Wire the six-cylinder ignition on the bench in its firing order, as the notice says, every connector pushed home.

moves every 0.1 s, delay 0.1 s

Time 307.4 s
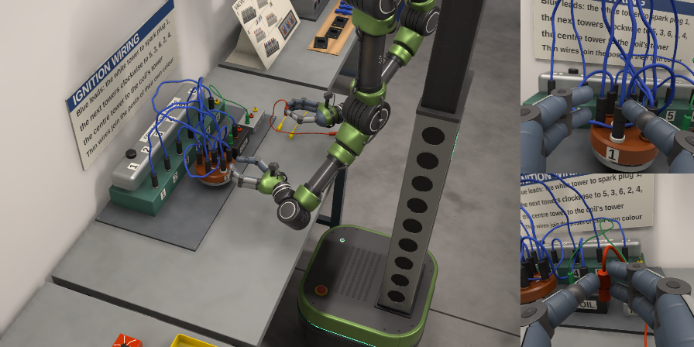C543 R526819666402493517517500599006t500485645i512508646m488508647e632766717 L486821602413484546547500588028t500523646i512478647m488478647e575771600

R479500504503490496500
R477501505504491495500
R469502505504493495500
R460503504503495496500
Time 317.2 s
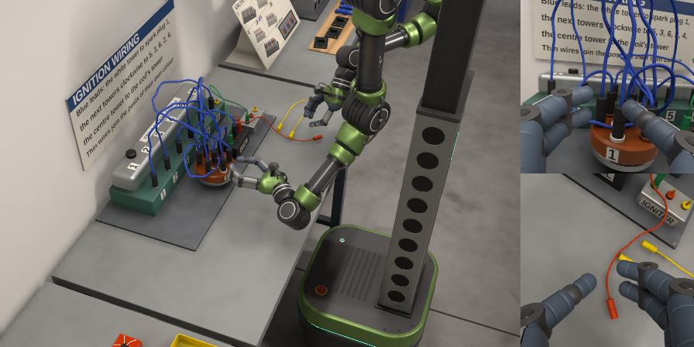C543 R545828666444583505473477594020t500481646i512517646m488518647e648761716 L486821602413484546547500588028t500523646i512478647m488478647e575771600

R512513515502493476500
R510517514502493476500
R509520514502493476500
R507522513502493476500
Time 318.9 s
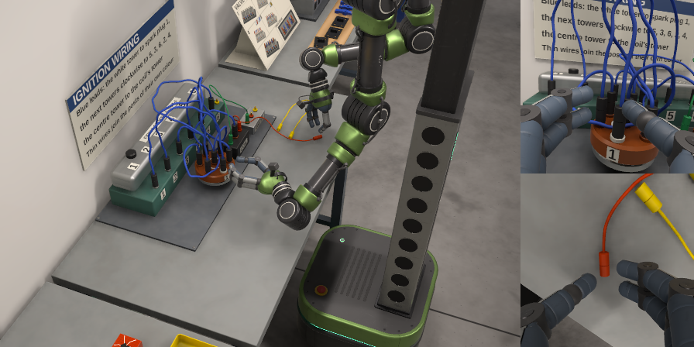C543 R551844675498600503451496587020t500481646i512517646m488518647e627770699 L486821602413484546547500588028t500523646i512478647m488478647e575771600

R498524498
R499521499
hold
R501507500
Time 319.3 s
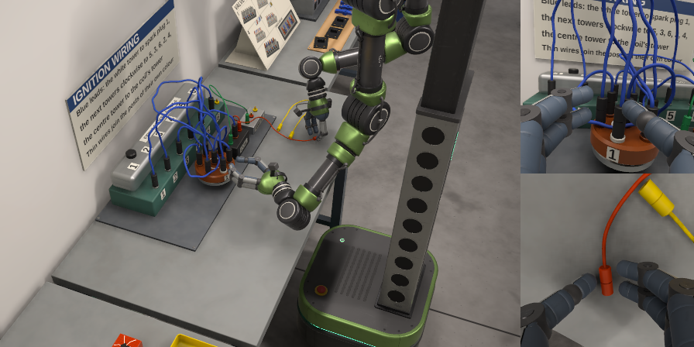C543 R549851674499600504457496590020t500481646i512517646m488518647e624770699 L486821602413484546547500588028t500523646i512478647m488478647e575771600

hold
hold
Rt500499500
hold
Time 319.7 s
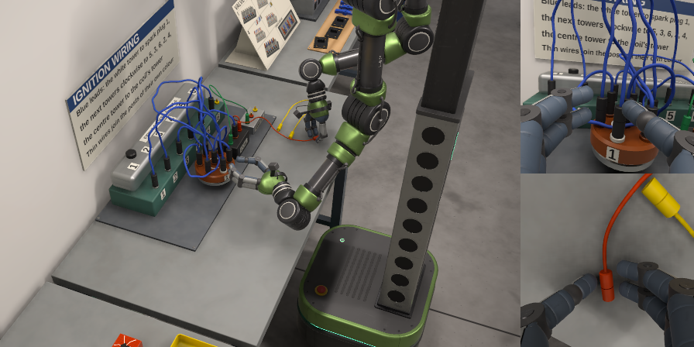C543 R549853674499600503457497590019t500482645i512517646m488518647e624770699 L486821602413484546547500588028t500523646i512478647m488478647e575771600

Rt500504500i500496500m500494499
Rm500494500
hold
Rt500504500i500496500m500495500
Rt500504501i500496501m500495500
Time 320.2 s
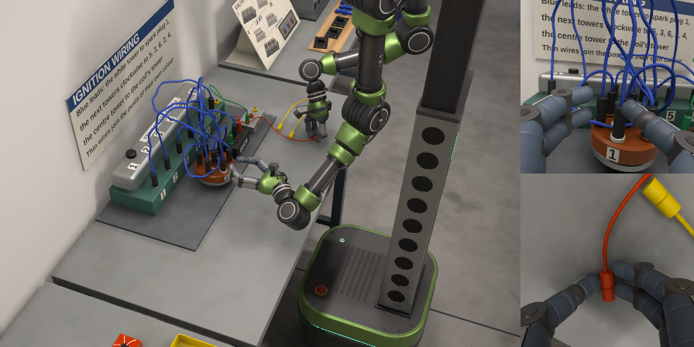C543 R549853674499600503457497590011t500485645i512514646m488513647e624770699 L486821602413484546547500588028t500523646i512478647m488478647e575771600

Ri500496501m500494500
Rt500499500i500495500m500500499
Rt500502499i500498499m500497499
Rt500506498i500497498m500495498
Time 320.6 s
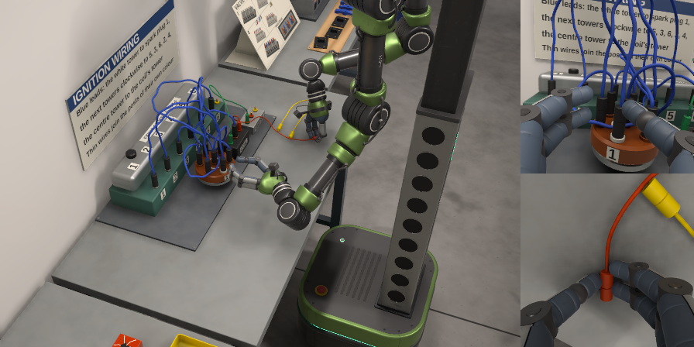C543 R549853674498600503457497590008t500486646i512510647m488511647e624770699 L486821602413484546547500588028t500523646i512478647m488478647e575771600

Rt500509497i500495498m500493498
Rt500510496i500494497m500492497
hold
Ri500493498
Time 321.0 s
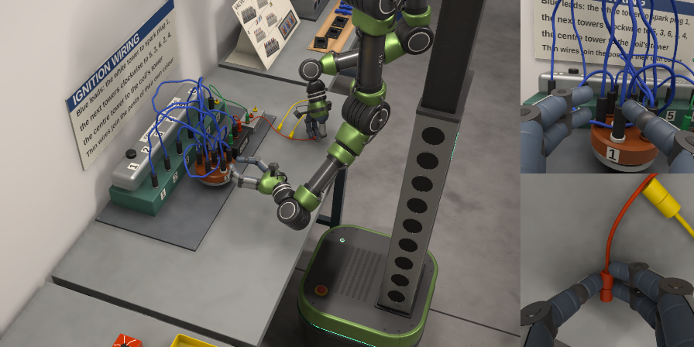C543 R549853674498600503457497590005t500488645i512510646m488510647e624770699 L486821602413484546547500588028t500523646i512478647m488478647e575771600

Rm500492497
R500499500
R500494500
R499489500
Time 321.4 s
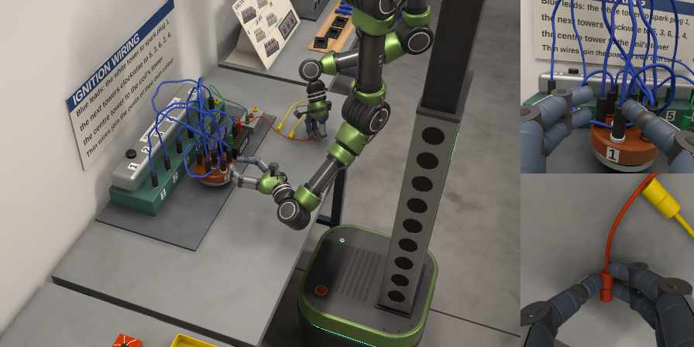C543 R549853674498600503457496590005t500488645i512510647m488510647e624770699 L486821602413484546547500588028t500523646i512478647m488478647e575771600

R499485499t500506498i500496498m500494498
R499484499
R499484499
R499487499
